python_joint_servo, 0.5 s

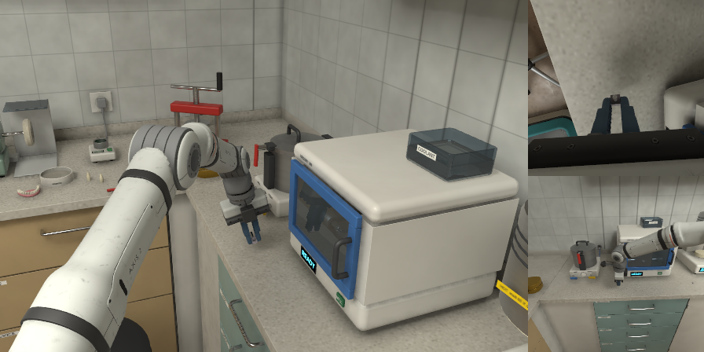R joints -55 62 57 -13 53 -23, 524 587 50, 24 2 -97, 97 -8 24, 13. Torso joints 565. Camera 158 -418 703, 33 85 -41, 93 -36 1
arm.servo_j([-0.957, 1.074, 1.003, -0.236, 0.918, -0.409])
arm.gripper.move(0.013)
torso.move(0.565)

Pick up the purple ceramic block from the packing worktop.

arm.servo_j([-1.025, 1.089, 1.113, -0.591, 1.333, -0.600])
arm.gripper.move(0.000)
